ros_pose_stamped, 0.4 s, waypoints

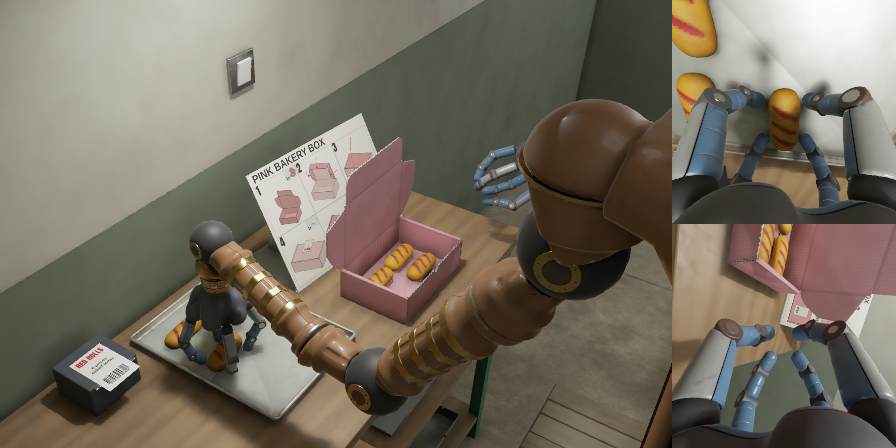R 723 -299 1001, 57 60 -56, 79 -20 58, 42, tips 0 -31 179, 30 0 179, 0 30 179, -30 0 179. L 707 438 861, 0 0 -100, -21 -98 0, 78, tips 0 49 179, 49 0 179, 0 -49 179, -49 0 179. Base. Camera -320 846 1936, 68 -46 -57, -56 -83 0
right_pose: {position: {x: 0.7231, y: -0.2993, z: 1.0012}, orientation: {x: -0.617, y: -0.631, z: -0.470, w: 0.007}}
right_gripper: {position: 0.0417}
right_thumb: {thumb_x: 0.0000, thumb_y: -0.0313, thumb_z: 0.1788}
right_index: {index_x: 0.0301, index_y: 0.0000, index_z: 0.1786}
right_middle: {middle_x: 0.0000, middle_y: 0.0301, middle_z: 0.1786}
right_ring: {ring_x: -0.0300, ring_y: 0.0000, ring_z: 0.1786}
left_pose: {position: {x: 0.7073, y: 0.4378, z: 0.8611}, orientation: {x: -0.994, y: 0.105, z: 0.000, w: 0.001}}
left_gripper: {position: 0.0778}
left_thumb: {thumb_x: 0.0000, thumb_y: 0.0485, thumb_z: 0.1790}
left_index: {index_x: 0.0490, index_y: -0.0002, index_z: 0.1787}
left_middle: {middle_x: -0.0001, middle_y: -0.0489, middle_z: 0.1788}
left_ring: {ring_x: -0.0494, ring_y: 0.0000, ring_z: 0.1787}
base: {forward: 0.0000, left: 0.0000, turn_left: 0.000}

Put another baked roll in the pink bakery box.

right_pose: {position: {x: 0.7232, y: -0.2992, z: 1.0013}, orientation: {x: -0.617, y: -0.632, z: -0.469, w: 0.007}}
right_gripper: {position: 0.0420}
right_thumb: {thumb_x: 0.0000, thumb_y: -0.0313, thumb_z: 0.1780}
right_index: {index_x: 0.0304, index_y: 0.0000, index_z: 0.1787}
right_middle: {middle_x: 0.0000, middle_y: 0.0304, middle_z: 0.1787}
right_ring: {ring_x: -0.0304, ring_y: 0.0000, ring_z: 0.1787}
left_pose: {position: {x: 0.7067, y: 0.4378, z: 0.8590}, orientation: {x: -0.994, y: 0.105, z: -0.001, w: 0.000}}
left_gripper: {position: 0.0573}
left_thumb: {thumb_x: 0.0000, thumb_y: 0.0386, thumb_z: 0.1779}
left_index: {index_x: 0.0380, index_y: -0.0002, index_z: 0.1777}
left_middle: {middle_x: -0.0001, middle_y: -0.0380, middle_z: 0.1778}
left_ring: {ring_x: -0.0385, ring_y: 0.0000, ring_z: 0.1777}
base: {forward: 0.0001, left: 0.0000, turn_left: 0.000}
